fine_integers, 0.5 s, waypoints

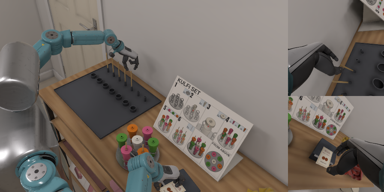R 444 -318 150, 0 0 -100, 98 -19 0, 55, tips 15 12 124, 21 82 125, 4 82 126. L 650 370 171, -1 0 -100, -95 31 0, 15, tips 15 -26 125, 15 -68 126, 7 -44 74. Base. Camera 99 -749 1083, 37 65 -67, 87 -49 1
44439,-31828,14999,-24217,-20004,-22,5519,1493,1186,12428,2078,8192,12512,400,8218,12567,64973,37015,17083,18434,-25369,-22,1509,1503,-2561,12472,1495,-6758,12583,656,-4383,7400,0,0,0

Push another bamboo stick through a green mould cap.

44426,-31828,15005,-24215,-20004,-25,5587,1509,1168,12428,2074,8186,12514,399,8208,12568,65009,37084,16224,18471,-25393,-36,1115,1503,-3061,12472,1495,-6258,12583,652,-4377,7365,6,11,3
